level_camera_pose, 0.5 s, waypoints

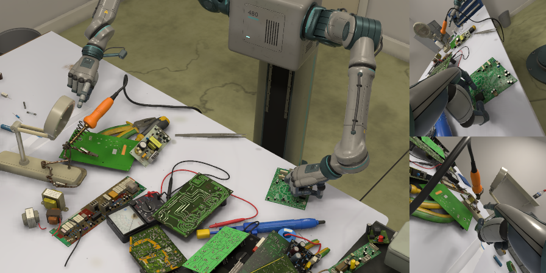R -349 1229 1598, -22 92 -32, -13 -35 -93, 0, tips 23 72 99, 25 132 101, 5 29 75, -8 26 69, -18 29 64. L 288 1303 1288, -1 100 1, 95 1 -32, 13, tips 17 -25 104, 17 -70 106, 6 -36 87, -9 -31 78, -18 -32 70. Camera 2033, 1 65 76, 100 -1 0
R413807649478592468487465407000t500500500i500500500m500500500r500500500l500500500 L572826572499600501595501468013t500500500i500500500m500500500r500500500l500500500

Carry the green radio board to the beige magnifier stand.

Rr499500500l501500500 L572830572499600500595501468013t500500501r500500499l501500500
